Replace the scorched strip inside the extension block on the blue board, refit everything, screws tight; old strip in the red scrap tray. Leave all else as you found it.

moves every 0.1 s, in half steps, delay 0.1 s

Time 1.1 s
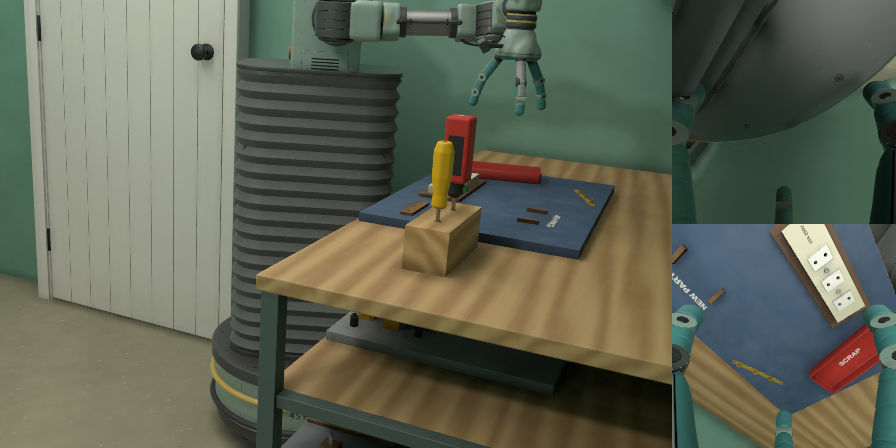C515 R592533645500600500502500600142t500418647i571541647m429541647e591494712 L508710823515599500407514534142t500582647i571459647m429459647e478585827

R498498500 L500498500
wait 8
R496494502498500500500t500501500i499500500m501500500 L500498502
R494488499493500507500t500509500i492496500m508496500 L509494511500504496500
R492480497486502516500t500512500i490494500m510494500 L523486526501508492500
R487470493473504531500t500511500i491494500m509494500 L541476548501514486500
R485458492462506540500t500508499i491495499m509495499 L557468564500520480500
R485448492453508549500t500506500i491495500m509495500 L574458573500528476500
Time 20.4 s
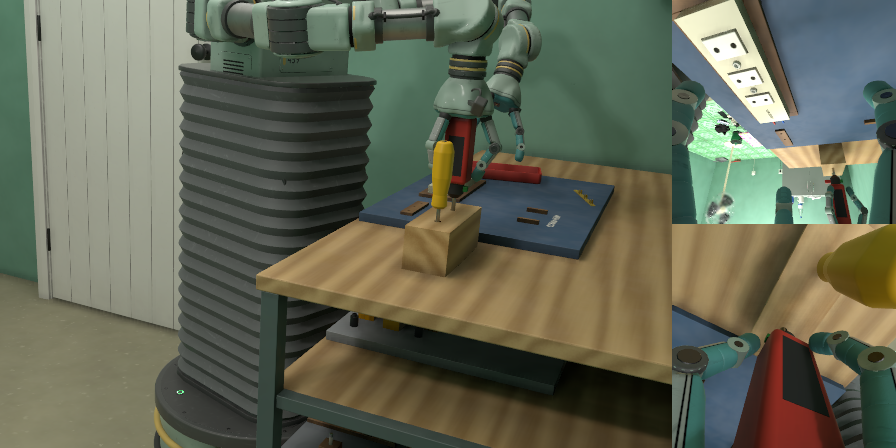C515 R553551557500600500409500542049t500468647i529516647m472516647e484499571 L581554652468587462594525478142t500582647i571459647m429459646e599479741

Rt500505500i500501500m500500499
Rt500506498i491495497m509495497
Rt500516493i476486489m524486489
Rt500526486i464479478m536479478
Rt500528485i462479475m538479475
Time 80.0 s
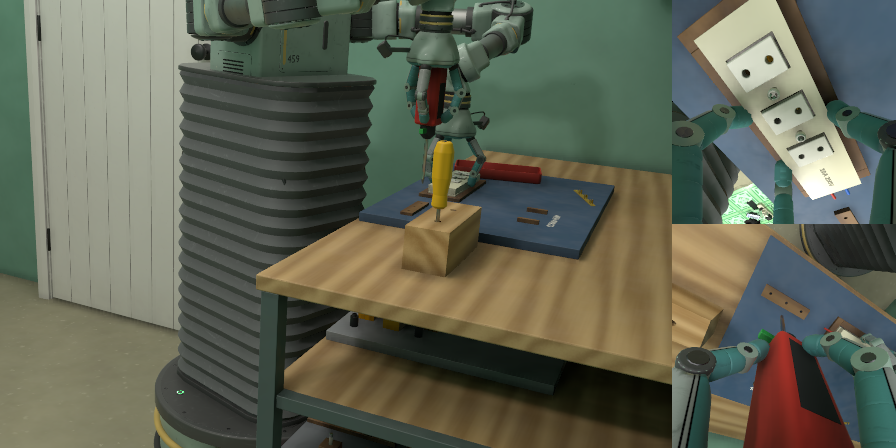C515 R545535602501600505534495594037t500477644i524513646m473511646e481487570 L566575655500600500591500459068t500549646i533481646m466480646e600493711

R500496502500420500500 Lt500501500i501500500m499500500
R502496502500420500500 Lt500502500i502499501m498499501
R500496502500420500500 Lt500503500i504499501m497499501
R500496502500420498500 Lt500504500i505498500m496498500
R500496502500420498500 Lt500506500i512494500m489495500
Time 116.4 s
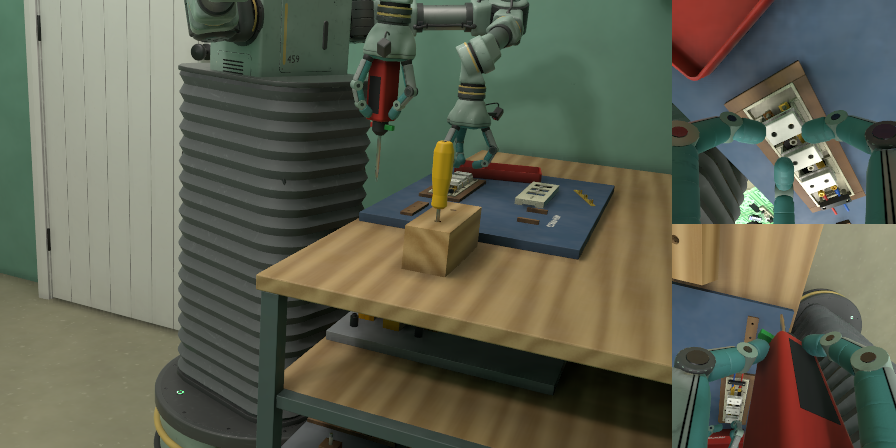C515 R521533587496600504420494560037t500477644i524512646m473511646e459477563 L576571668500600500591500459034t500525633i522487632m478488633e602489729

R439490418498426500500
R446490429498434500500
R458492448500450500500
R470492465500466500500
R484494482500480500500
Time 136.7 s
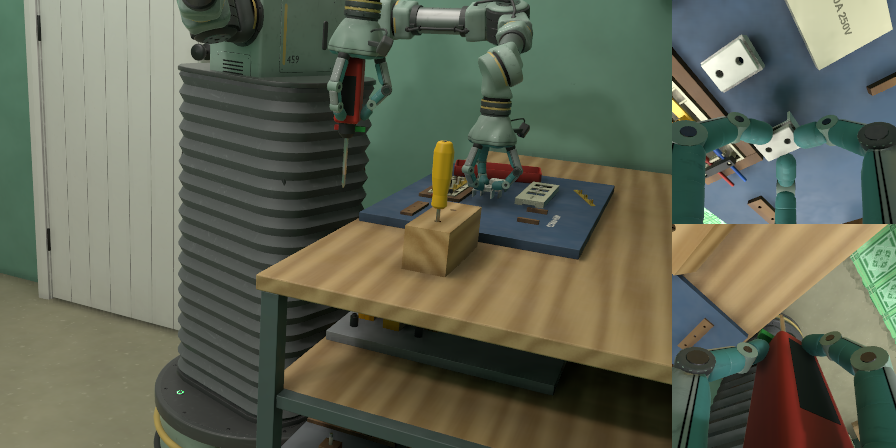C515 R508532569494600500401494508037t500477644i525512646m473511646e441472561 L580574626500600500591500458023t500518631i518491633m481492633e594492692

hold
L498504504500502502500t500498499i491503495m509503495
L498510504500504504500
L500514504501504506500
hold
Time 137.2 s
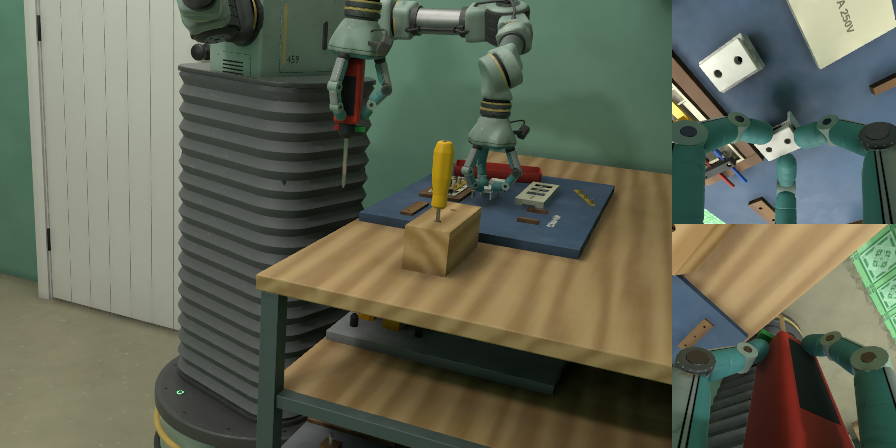C515 R508532569494600500401494508037t500477644i525512646m473511646e441472561 L580575626499600500590501457023t500518631i518491633m481492633e594493692

hold
L498498502
hold
L498500504
L498502504500502502500
hold
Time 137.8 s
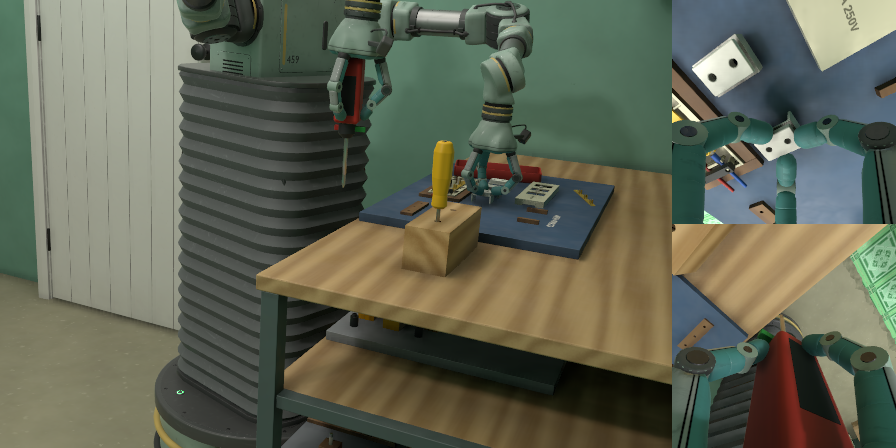C515 R508532569494600500401494508037t500477644i525512646m473511646e441472561 L580576626497600501590503456023t500518631i518492633m482492633e595495692

Li494502497m506502497
Lt500500499i499500499m501500499
Lt500501500i501499500m499499500
Lt500503500i502499500m498499500
Lt500504500i504498500m496498500
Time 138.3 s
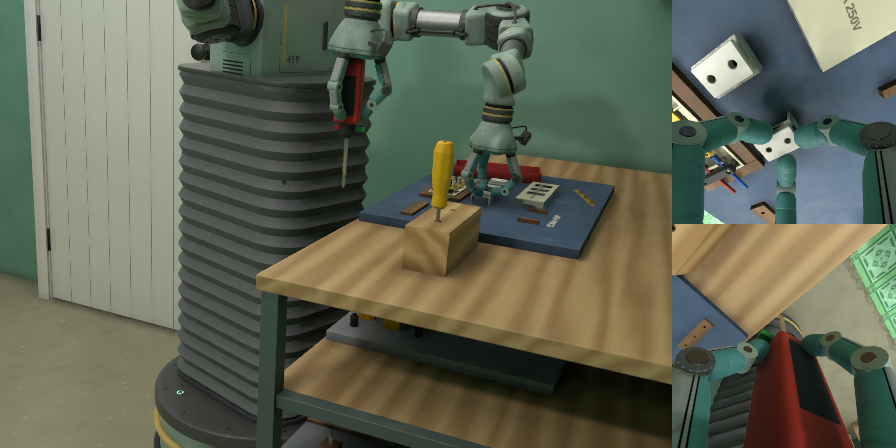C515 R508532569494600500401494508037t500477644i525512646m473511646e441472561 L580577626496600501590504456024t500519631i519491633m481492633e595495692

Lt500505501i503497500m497497500
hold
Lt500503501
Li500499500m500499500
Lt500501501
hold
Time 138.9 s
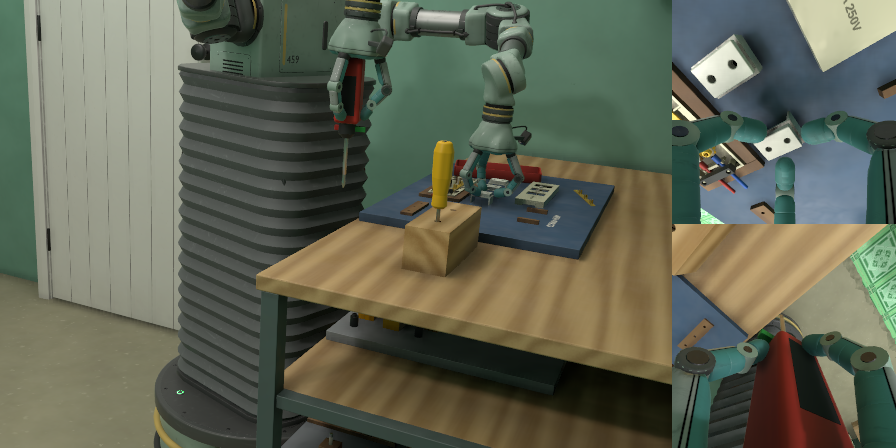C515 R508532569494600500401494508037t500477644i525512646m473511646e441472561 L580577626496600501590504456034t500525633i522488633m478488633e595495692

Lm500499500
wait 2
L498488502
L498476502
L500468502
L499472506t500496500i496502500m504502500
L487482513500508500500t500495500
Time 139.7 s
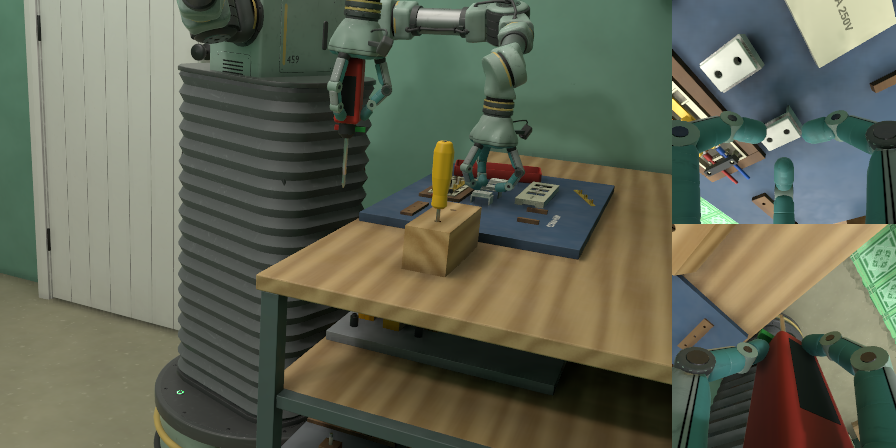C515 R508532569494600500401494508037t500477644i525512646m473511646e441472561 L580573626496600501590504456034t500525633i522488633m478487633e595493692

L472490523500518498500t500495500i495502500m504503500
L450496537498534498500t500496500i495502500m504503500
L431498551498546496500t500497500i496503500m504503500
L422498558498554496500t500497500i497502500
L426498558500552496500t500500499i498502499m503501499
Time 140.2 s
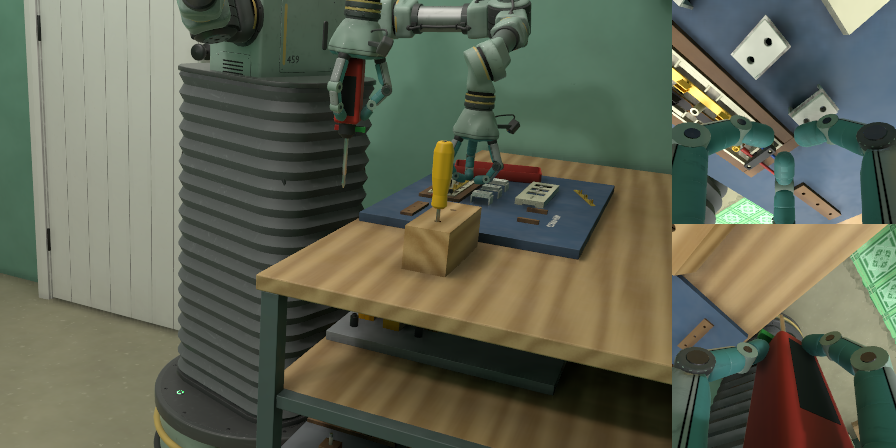C515 R508532569494600500401494508037t500477644i525512646m473511646e441472561 L571572633498600500577501437019t500518633i515491633m484491633e596490695

L440498546500542498500t500497498i495503497m505503497
L457498533500530500500t500500499i498501499m502501499
L478498518500516500500t500497499i496502498m504502498
Lt500500501i502499501m498499501
hold
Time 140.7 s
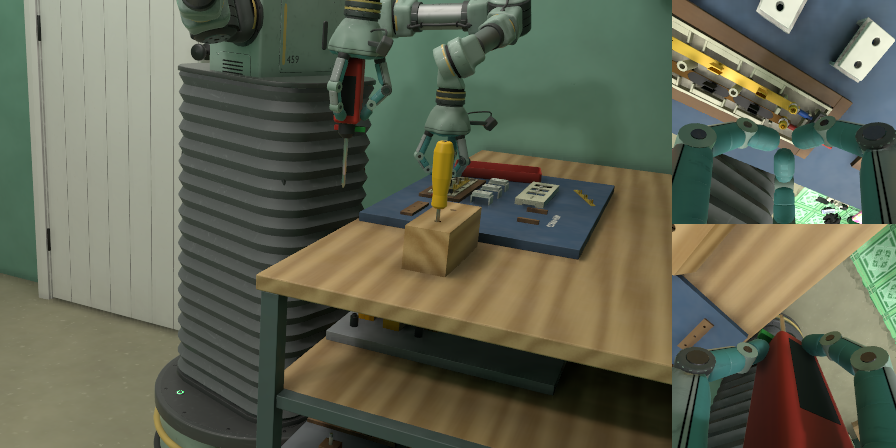C515 R508532569494600500401494508037t500477644i525512646m473511646e441472561 L560572641500600500558500419011t500516631i511494631m489494631e596488696

Li503498502m497498502
hold
L498498502
L498506502500502500500
L498512502500506500500
L500516504500508500500
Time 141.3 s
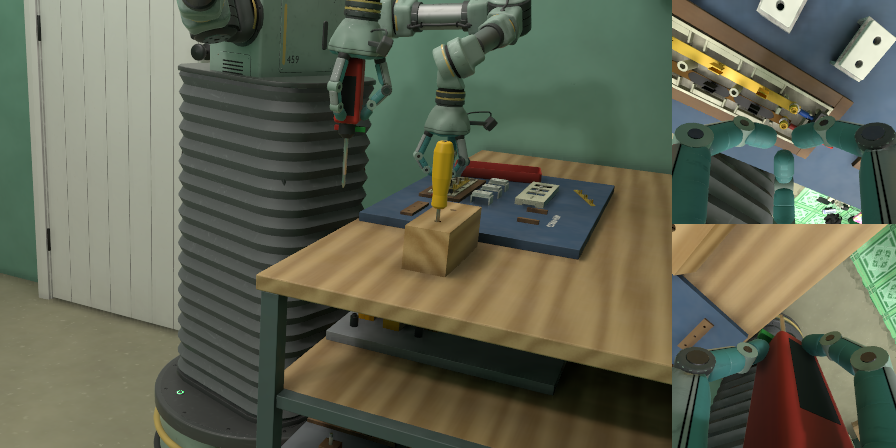C515 R508532569494600500401494508037t500477644i525512646m473511646e441472561 L560572641500600500558500418016t500516632i514492633m486492633e596488696

L500516504498506500500
L500518504
L500520502
L500514502
hold
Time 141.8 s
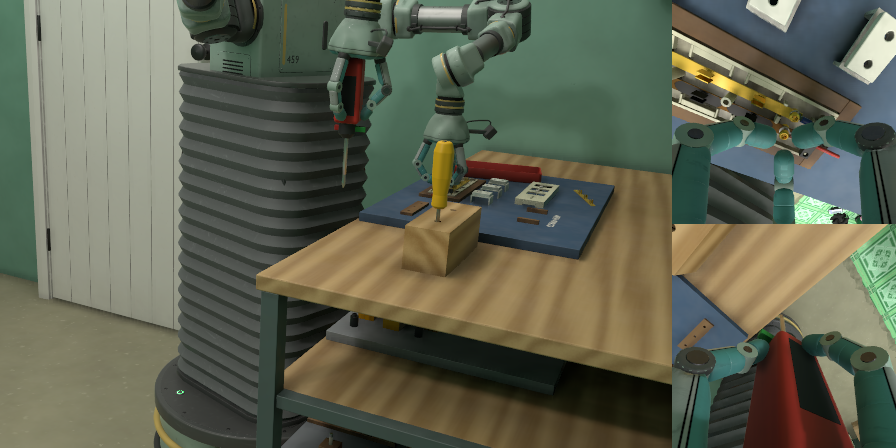C515 R508532569494600500401494508037t500477644i525512646m473511646e441472561 L560577641500600500555500416016t500516632i514492633m486492633e596491696

hold
Lt500496500i496502500m504502500
Lt500495500i496503500
Li496503500m505503500
Lt500496501i495503500m505503500
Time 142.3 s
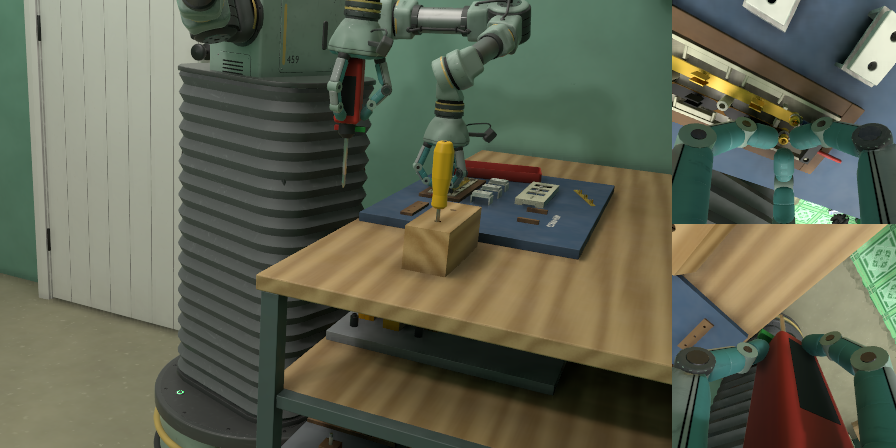C515 R508532569494600500401494508037t500477644i525512646m473511646e441472561 L560578641500600500555500416010t500513632i511493633m488493633e596492696

Lt500496501i495502500m505503500
Lt500496500i495502500m505503500
Lt500499498i497502497m503502497
Lt500497497i495503495m505503495
hold
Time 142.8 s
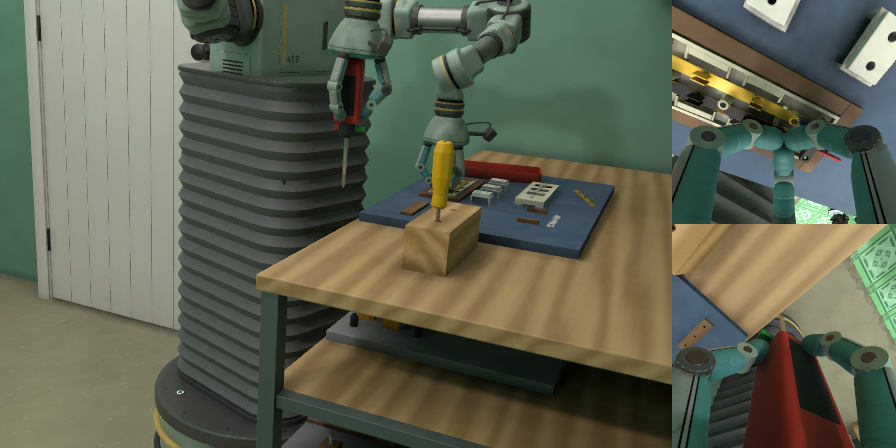C515 R508532569494600500401494508037t500477644i525512646m473511646e441472561 L560577641500600500555500416002t500510634i508495634m492495634e596492696

Lt500496497
Li494504495m506504495
Lt500495497i493504495m507504495
Lt500495496i492504494m508504494
hold
L498498502t500494495i491505493m509505493
L498494502t500493495i490506492m509506492
L498488502
Lt500492494i489507491m510507491
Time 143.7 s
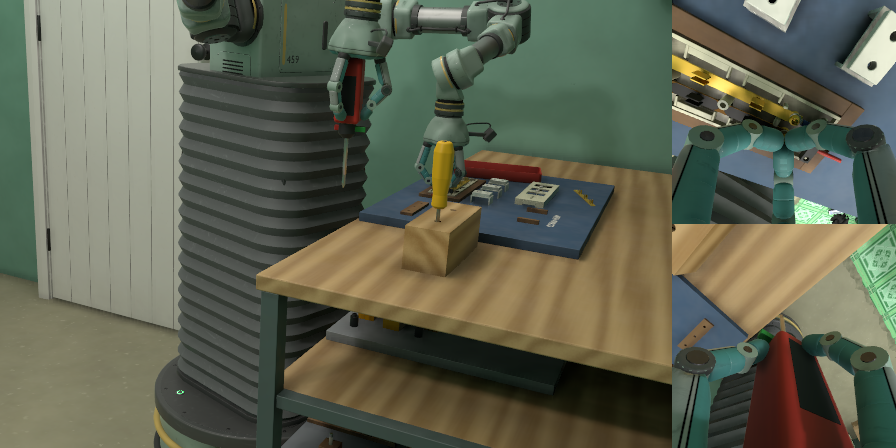C515 R508532569494600500401494508037t500477644i525512646m473511646e441472561 L560578641500600500555500416003t500510632i508495633m492495633e596492696

hold
hold
L500484502
L498472498
L485470475500500500500
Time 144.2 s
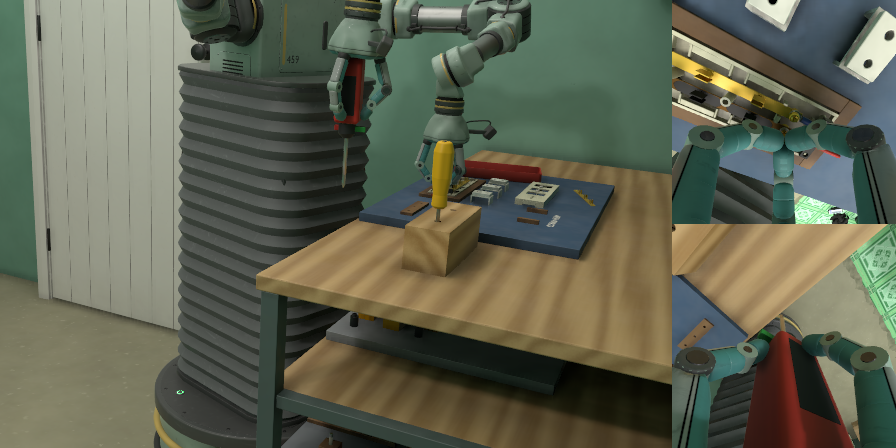C515 R508532569494600500401494508037t500477644i525512646m473511646e441472561 L560576641500600500555500416003t500510632i508495633m492495633e596491696

L470480447
L457490414500498500500
L449496397500496500500
L447498395500494500500
L450500407
